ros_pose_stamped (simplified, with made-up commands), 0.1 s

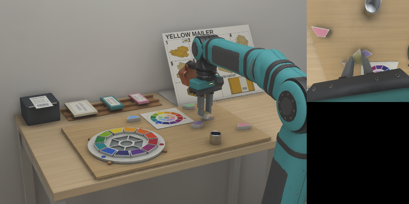R 471 92 69, 0 -1 -100, -53 85 -1, 24. Camera -981 401 667, 93 -8 -36, -9 -100 0
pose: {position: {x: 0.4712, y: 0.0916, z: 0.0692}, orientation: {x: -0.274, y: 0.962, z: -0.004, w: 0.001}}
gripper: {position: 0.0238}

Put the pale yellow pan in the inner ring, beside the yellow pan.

pose: {position: {x: 0.4459, y: 0.1660, z: 0.0726}, orientation: {x: -0.048, y: 0.999, z: 0.000, w: -0.001}}
gripper: {position: 0.0000}
